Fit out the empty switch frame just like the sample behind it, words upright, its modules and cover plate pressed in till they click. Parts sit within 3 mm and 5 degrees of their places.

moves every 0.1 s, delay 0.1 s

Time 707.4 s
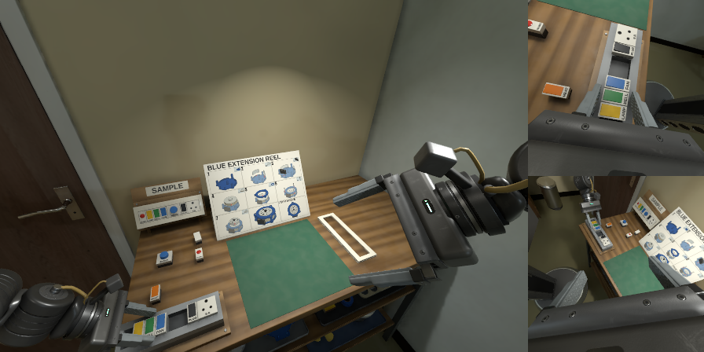C530 R528562307431566531503460592110e633540284 L431642313561576524535501406058e341566262

hold
hold
L500491500
L500482503
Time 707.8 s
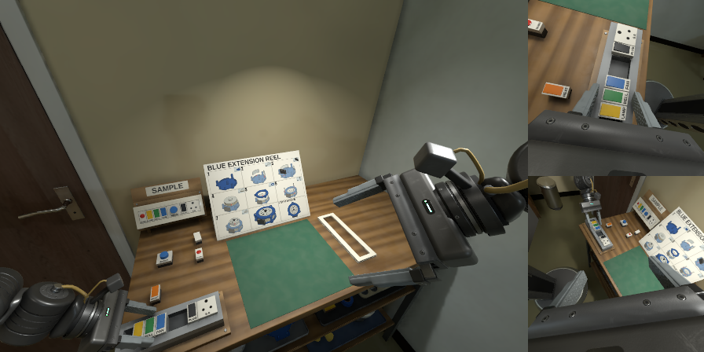C530 R528562307431566531503460592110e633540284 L431640312561576523535500406059e341566262

L496478516
L491480531500500499508
L486485545500501498500
L483491554
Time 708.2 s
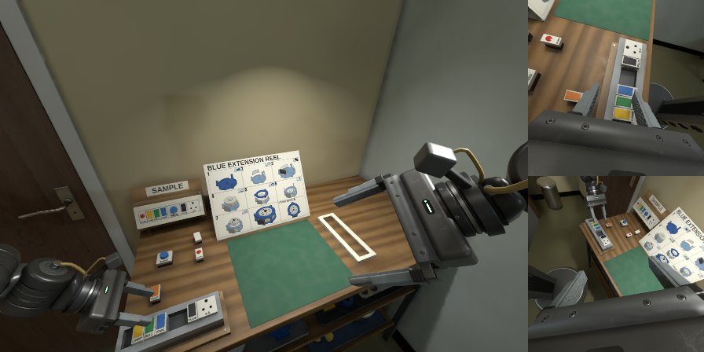C530 R528562307431565531503460592110e633540284 L427632325562575523535500406061e342564265

L483497557500501499500
L483501557
L483505557501501499500
L483509555e516498537
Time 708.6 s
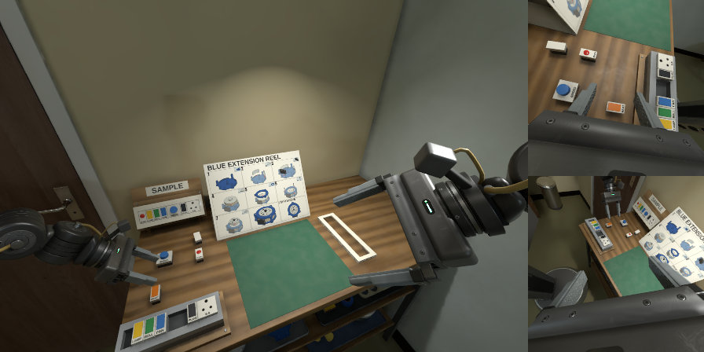C530 R528562307431565531503460592110e633540284 L420632349564574522533499406067e347564279

L485515550501501500500e518499537
L487518542501501500500
L491521529
L494520518
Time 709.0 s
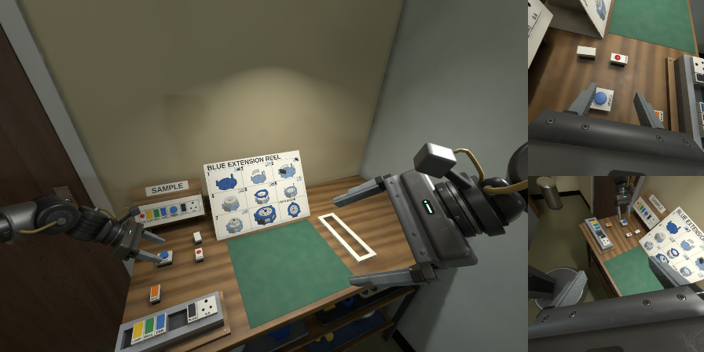C530 R528562307431566531503460592110e633540284 L414639367565573521531500405067e354565293

L497516507
L499511502
L499506500
L500502500
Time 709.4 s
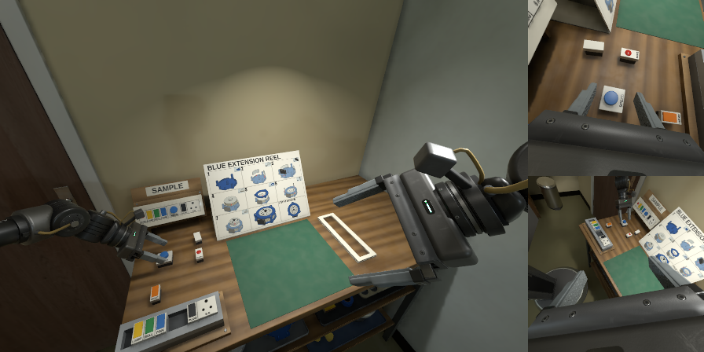C530 R528562307431566531503460592110e633540284 L414644369565573521531500405067e356567296

hold
hold
hold
L499508500500500499500
L499515501500500499490
